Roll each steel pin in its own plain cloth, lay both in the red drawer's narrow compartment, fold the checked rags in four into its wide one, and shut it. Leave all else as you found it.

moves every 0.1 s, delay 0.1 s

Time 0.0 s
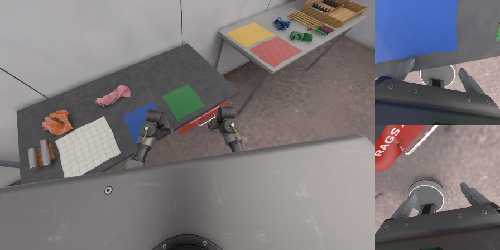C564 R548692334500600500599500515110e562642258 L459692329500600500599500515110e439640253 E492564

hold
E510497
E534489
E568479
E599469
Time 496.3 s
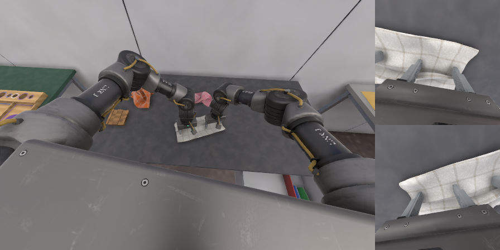C560 R539680353499600500403499477074e574581314 L497680342500600499403500476074e450572343 E512560

R496500514 L496500514
R497500514 L497500514
R497500514 L497500514
R497500514 L496500515
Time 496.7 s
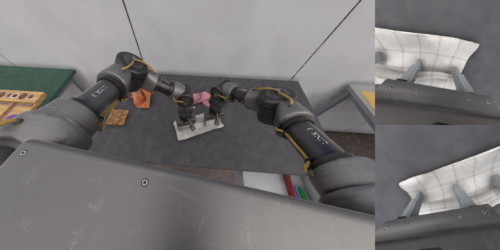C560 R538680358499600500403499477074e567581314 L496680348500600499403500476074e449572344 E512560

R496500515 L496500515
R496500516 L496500516
R496501515 L496500516
R496501516e448510489 L496499516
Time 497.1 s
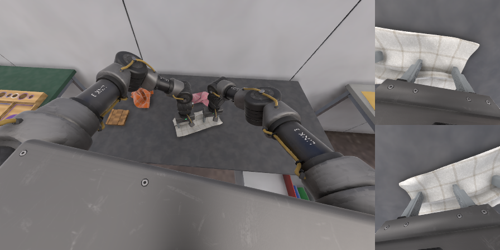C560 R536680364499600500403499477074e555582314 L495680354500600499403500476074e449571344 E512560

R495499518e457508490 L496499517
R493497517e474505493 L496499516
R497499509e492503497 L497500511
hold
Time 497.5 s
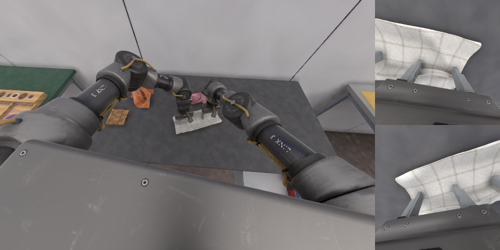C560 R535680370500600500403500476074e543584311 L493680360500600499403500476074e449571344 E512560

hold
L500500500
R500500500
hold
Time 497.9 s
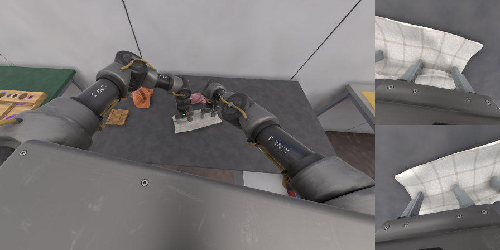C560 R535680370499600500403499477074e543584311 L493680360500600500403500476074e449571344 E512560

hold
R501501499 L501501497
R501502497500499500500e506496503 L501502494
R501503495e508495504 L501502492500499500500
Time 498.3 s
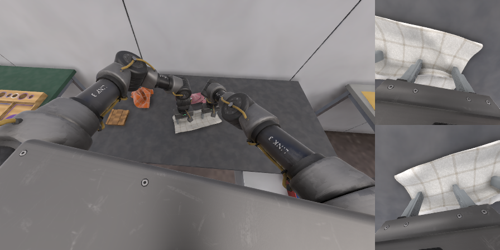C560 R535681370499600500403499476074e544584311 L493681359500600500403500476074e449571344 E512560

R501503494500498500500e510494505 L501502491
R501503489500498500500 L502502486500498500500
R502503484499497500500 L503502480500497500500
R502503478499496500500 L504502473500496499500
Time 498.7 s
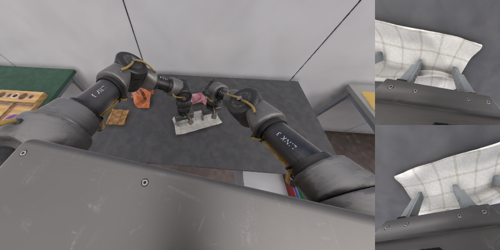C560 R535681367500600501404500474074e551580314 L494681354500600500404500473074e448572344 E512560

R502502475499495500500 L505502469500495499500
R501502473499495501500 L504502467500495500500
R501502472499495501500 L505502466500495500500
R502502472499495501500 L505502465499495499500e502504499
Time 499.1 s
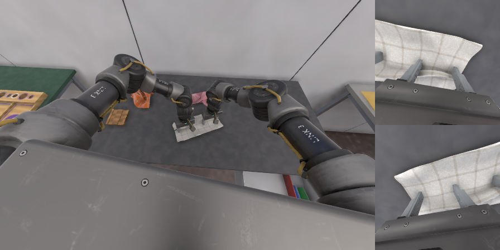C560 R536681357500600500406500467074e565576316 L495681343500600500406500467074e447574343 E512560

R502502472500495500500 L505502465499494499500e503506498
R502502472499495500500 L505502465500494499500
R502502473499495501500 L505502466500495500500
R502502477499496501500 L504502471500496500500
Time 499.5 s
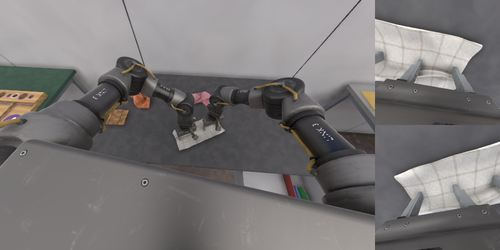C560 R536681347500600501408500461074e574574316 L497681330500600500408500460074e449576343 E512560

R501501482499497500500 L504501477499497500500
R500495489499498500500 L503495487499498499500
R500488495 L501488494
R500483499 L500483500
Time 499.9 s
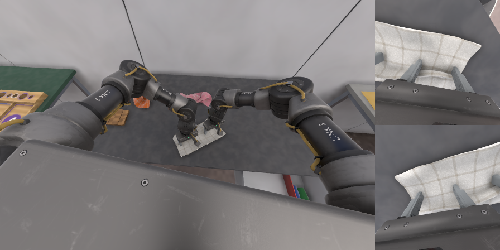C560 R536679342500600500409500458074e578572316 L498679323500600500409500458074e450576342 E512560

R501483499 L500483500
R501488500 L500488499
R500495500
hold
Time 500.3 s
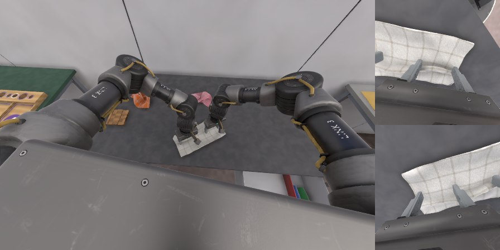C560 R537674342500600500409500458074e580569317 L498674324501600500409500458074e449573343 E512560

hold
hold
R498498499500507500497 L498498497500492500497
R496496499500514500500 L495497494500484500494
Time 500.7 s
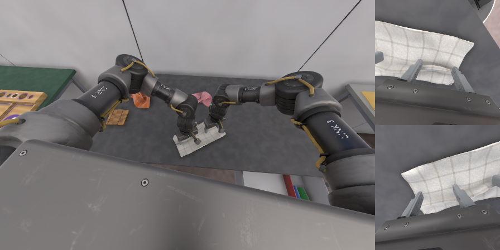C560 R537674342500600500408500460073e579569316 L498674323501600499411500455074e449573343 E512560

R494496500500518500495 L493496493500480500500
R493496500500518500494 L493496494500480500497
R493497499500518500500 L494496494500480500500e496501500
R494497499500518500497 L494497494500479500497e497500500
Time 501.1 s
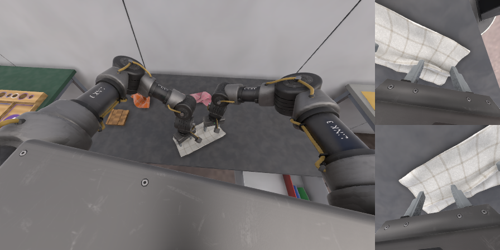C560 R534672342499600500401499484065e579570316 L496672321501600500426501433065e446574343 E512560

R494497499500518500500 L495498495500479501500
R493497499500518500496 L495498496500479500496
R492498499500518500500 L496498496500480500500
R492499498500518500497 L495499497500480500497
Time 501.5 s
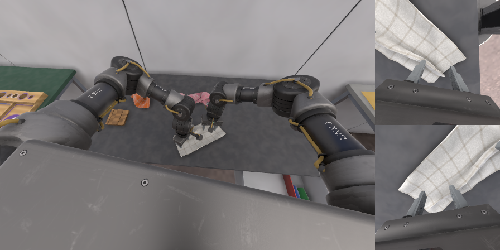C560 R532672342499600500400499508058e578572316 L493671319501600500448500415058e444575343 E512560

R491499498500518500500 L496499498500480500500
R492500498500518500497 L497499498500480500497
R491500498500518500500 L497499499500480500500
R491500498500519500497 L497500500500480500500
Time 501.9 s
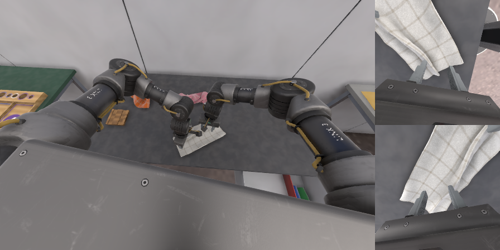C560 R528671341499600500405499532052e576574316 L492671318501600500473500404052e442577343 E512560

R489500497500519500500 L497501502500480500500
R487501496500519500500 L498501502500481500495
R486501496500519500500 L498502502500481500500
R487501496500519500495 L498502502500481500497
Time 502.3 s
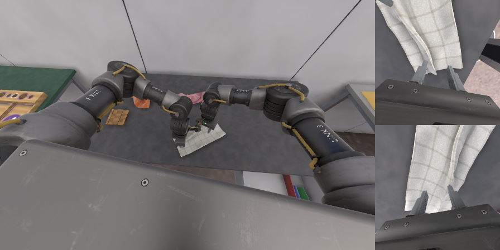C560 R524672340499600500417499555049e573577315 L491671319501600500499500400047e440579342 E512560

R487502495500519500500 L498502502500481500500e498501500
R487502495500519500497 L498502502500481500497
R488503496500519500500 L498502502500481500500
R490503497500520500497e492502499 L498503502500480500497
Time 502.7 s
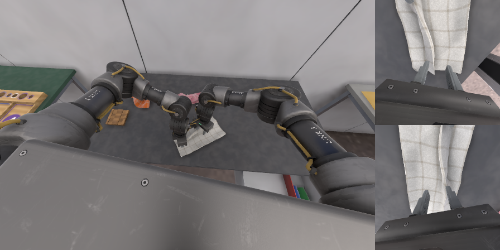C560 R519672338499600500434499575041e569580314 L490672320501600500525500403041e439579342 E512560

R493504497500520500500e494501500 L499503502500481500500e501499499
R496504498500518500500 L500504501500482500500e505495501
R498507499500512500500 L500507500500488500500e505497501
R500509500 L500510500
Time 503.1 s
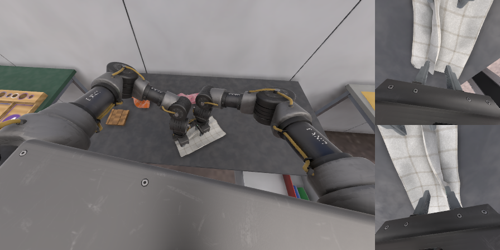C560 R517674337500600501453499588038e567582314 L490674320500600501546500411038e440579342 E512560

R500513500 L500513500
R499515500 L500515500
R499511499 L500511500
R500505500
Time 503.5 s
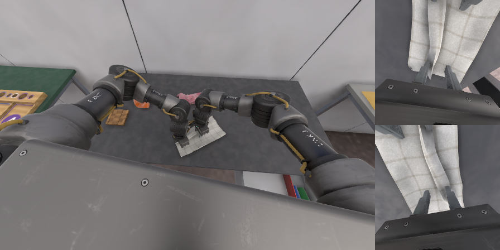C560 R517679337500600500454500589038e566584313 L490679320500600500547500412038e440582341 E512560

hold
L500500499
hold
hold
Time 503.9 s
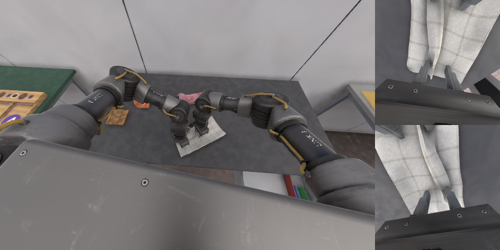C560 R516679337500600501454499589038e566585313 L490679320500600501547500412038e440582341 E512560

hold
R500503501 L500503501
R499505502 L500505502501500501500
R499505501 L499505501
R499503500 L499503500
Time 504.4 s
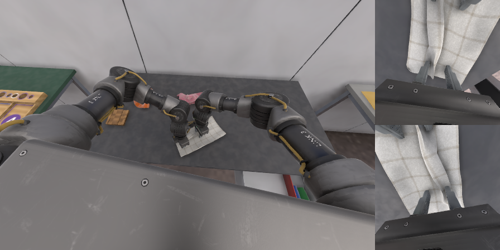C560 R516680338500600501454499589038e565585313 L490680321500600501547501412038e440583341 E512560

R500503500 L499504500
R500504500500500500506 L499504500500500500508
R499504501 L499504501
R499504503500500500511 L498504503499500500515
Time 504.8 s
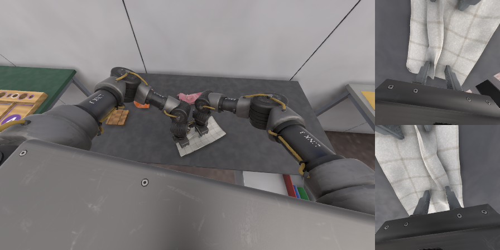C560 R516681338499600501454499589038e565585313 L490681321500600502547502412038e440583341 E512560

R498504504 L497504505
R498504504499500500507 L497504505499500500507
R498504504 L496504506
R499503504 L497504505
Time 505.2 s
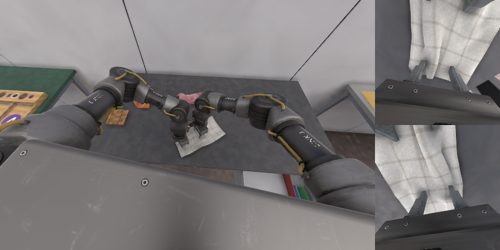C560 R515681339499600501453499589054e564585313 L490681323500600500547500412060e439583342 E512560

L497504504501500500500
hold
hold
hold
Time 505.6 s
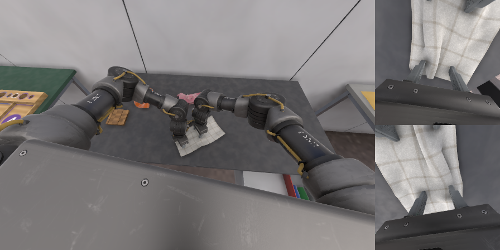C560 R515681340499600501453499589055e563585313 L489681323500600501547501412060e438583342 E512560

L498504503500500500507
L497504504500500500513
L497504505
L498504504500500500507
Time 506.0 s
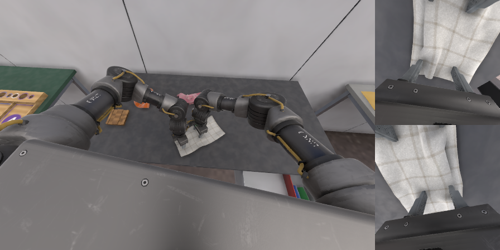C560 R515681340499600501453499589055e563585313 L489681324500600501547500412072e437582342 E512560

R500504501 L497504505
L497504505500500500506
L497504505
L497504504
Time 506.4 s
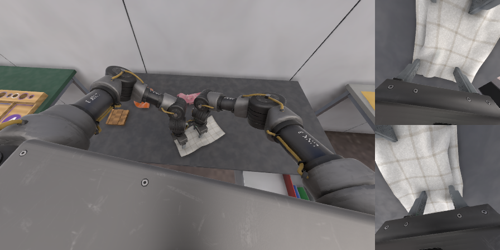C560 R515681340499600501454499589055e563585314 L488681326500600501547500412084e436582342 E512560

hold
L498504503
hold
hold
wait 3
